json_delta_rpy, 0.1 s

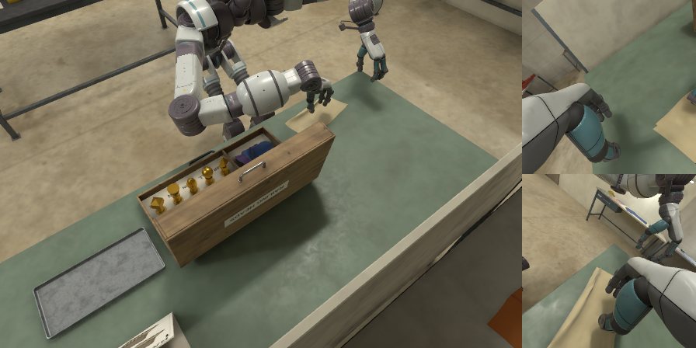R 631 47 68, 1 1 -100, -18 98 0, 48, tips 21 24 153, 30 92 155, 6 92 155. L 660 297 132, -1 0 -100, -100 -1 1, 60, tips 21 -18 153, 30 -98 155, 6 -99 155. Base. Camera 1421 -769 1056, -51 33 -79, 58 81 -4

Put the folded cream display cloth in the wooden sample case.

{"right": {"position": {"x": 0.7, "y": 2.1, "z": -6.9}}}
